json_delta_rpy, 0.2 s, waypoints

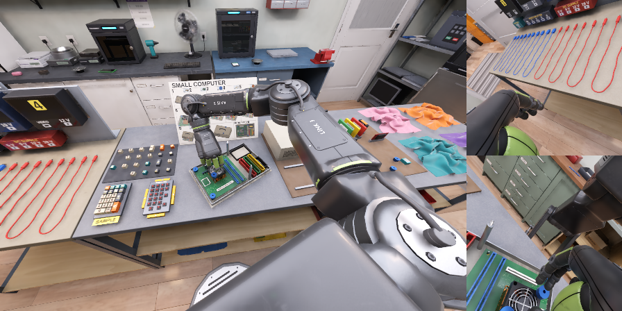R 455 -152 112, 0 0 -100, -100 3 0, 28, tips 14 25 124, 24 68 125, 6 68 125, -10 40 66, -22 39 60. L 349 470 219, 0 0 -100, -82 -57 1, 96, tips 15 12 123, 21 -106 124, 4 -106 125, -13 -107 122, -28 -104 102. Base. Head -28 48. Camera 93 -35 573, 59 -32 -74, -47 -88 0

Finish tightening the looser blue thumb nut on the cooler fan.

{"right": {"position": {"x": -3.8, "y": 2.5, "z": 0.1}, "rotation": {"roll": 0.0, "pitch": 0.1, "yaw": 9.0}, "thumb": {"thumb_x": 0.2, "thumb_y": 0.1, "thumb_z": 0.0}, "index": {"index_x": 0.0, "index_y": 0.1, "index_z": 0.0}, "middle": {"middle_x": -0.4, "middle_y": -0.2, "middle_z": -0.8}, "ring": {"ring_x": 0.0, "ring_y": 0.1, "ring_z": 0.0}, "little": {"little_x": 0.2, "little_y": 0.0, "little_z": 0.0}}, "left": {"position": {"x": 0.1, "y": 0.0, "z": 0.2}}, "base": {"forward": 0.0, "left": 0.1, "turn_left": 0.0}}
